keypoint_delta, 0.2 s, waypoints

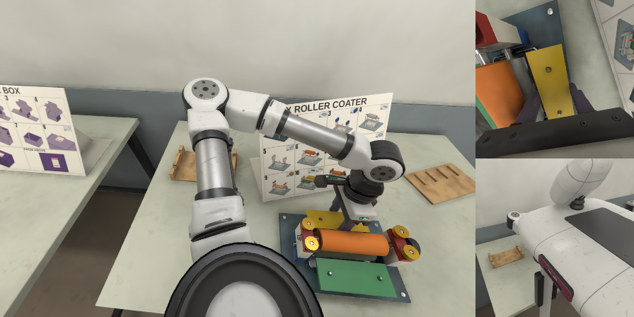R 275 507 207, -1 99 -11, 8 11 99, 55. Base. Head 4 50. Camera 573, 0 77 64, 100 0 0

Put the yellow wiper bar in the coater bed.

R500500500499498485501502515 B500500500
